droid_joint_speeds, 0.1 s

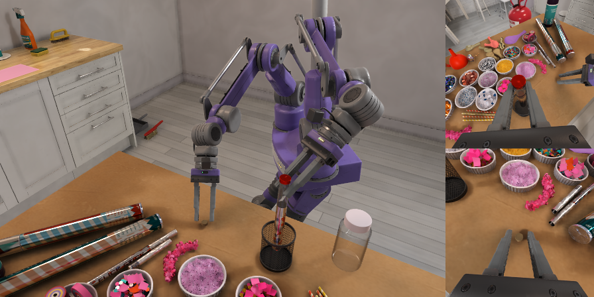R joints -53 44 106 16 53 144, 386 479 26, 10 61 -78, 99 -16 0, 32. L joints 83 -4 96 52 69 108, 210 627 241, 70 26 -66, 34 -94 0, 22. Torso joints 299. Camera 401 1168 712, -9 -83 -55, -99 11 -1

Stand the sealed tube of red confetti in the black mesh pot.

[0.01, 0.06, 0.06, 0.00, 0.00, -0.01, 0.60, -0.04, 0.08, 0.37, -0.01, -0.03, 0.03, 1.00, 0.000]
